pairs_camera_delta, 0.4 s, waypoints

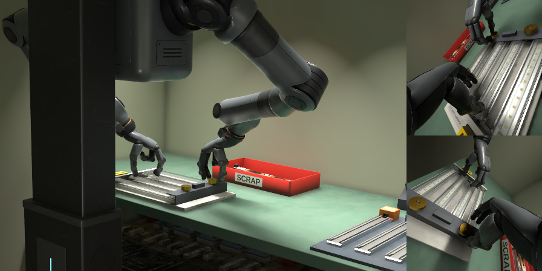R 30 121 1780, -3 99 17, -69 -14 71, 42, tips 14 17 123, 26 76 125, 6 76 125, -13 40 66. L -175 111 1855, -1 99 16, -95 4 -32, 49, tips 17 -13 124, 26 -79 125, 6 -79 124, -13 -40 67. Base. Camera 1331, 2 -99 -16

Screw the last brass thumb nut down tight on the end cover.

R: position x=+0 y=+4 z=-12 rotation rx=+0.2 ry=-16.8 rz=-2.9 grip=+1 thumb thumb_x=+1 thumb_y=+0 thumb_z=+0 index index_x=+0 index_y=+0 index_z=+0 ring ring_x=+0 ring_y=+0 ring_z=+0 | L: position x=+0 y=+8 z=+2 rotation rx=-0.8 ry=+0.0 rz=+0.6 grip=+8 thumb thumb_x=+0 thumb_y=-2 thumb_z=+0 index index_x=+0 index_y=+1 index_z=+0 middle middle_x=+0 middle_y=-19 middle_z=+2 ring ring_x=+0 ring_y=+0 ring_z=+0 | base forward=+0 left=+0 turn_left=+0.0
